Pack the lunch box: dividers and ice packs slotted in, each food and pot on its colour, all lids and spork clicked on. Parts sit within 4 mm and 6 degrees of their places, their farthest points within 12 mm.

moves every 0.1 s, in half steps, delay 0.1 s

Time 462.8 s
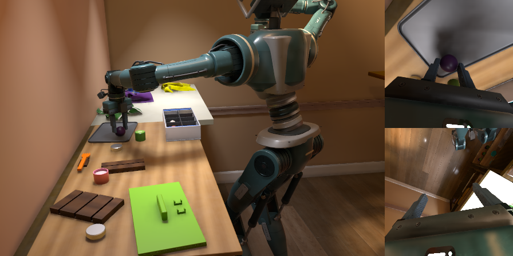C519 R583548680499600500428499431110e658500673 L422615577501600499569500573043e460549514

hold
L500500500500500500497
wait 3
L500488500
L500472500
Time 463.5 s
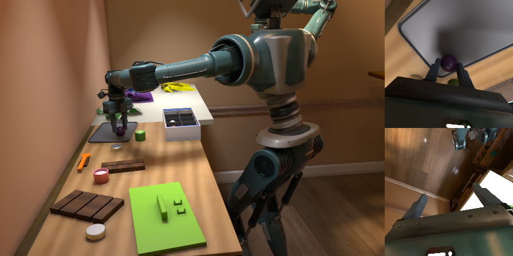C519 R583548680499600500428499431110e658500673 L422614577501600499569500573039e460548514

L500446500
L500428500
L506420506
L519426515
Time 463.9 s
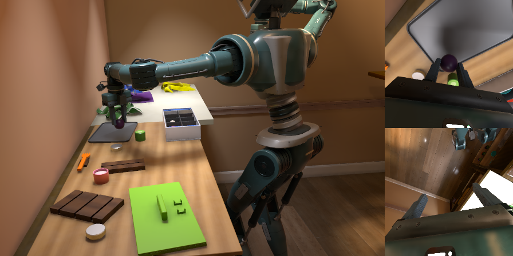C519 R583548680499600500428499431110e658500673 L422603577500600500568500573039e460546514

L538450534
L558476552
L570492563
L577498567e485496538
